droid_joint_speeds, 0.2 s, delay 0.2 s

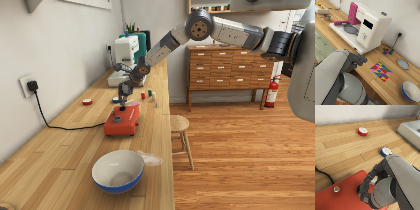R joints 118 42 140 62 -11 13 -110, 375 -696 105, 29 -9 -95, -19 -98 3, 8, tips 15 30 124, 15 61 125, 7 44 67, -10 41 60, -21 40 55. L joints 61 42 -19 127 65 -89 93, 445 79 376, 21 -79 -57, -97 -26 1, 96, tips 15 12 123, 21 -106 124, 4 -106 125, -13 -107 122, -28 -104 102. Torso joints 599. Camera 788 16 445, -61 -68 -42, -73 68 -4

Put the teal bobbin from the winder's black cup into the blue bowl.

[0.12, -0.48, 0.09, 0.50, -0.06, -0.25, 0.02, 1.00, 0.000, 0.000, 0.000, 0.000, 0.000, 0.000, 0.000, 0.000, 0.000, 0.000, 0.000, 0.000, -0.003, 0.002, -0.006, -0.01, 0.01, 0.01, -0.01, 0.00, 0.01, -0.01, 0.00, 0.000, 0.000, 0.000, 0.000, 0.000, 0.000, 0.000, 0.000, 0.000, 0.000, 0.000, 0.000, 0.000, 0.000, 0.000, 0.000]
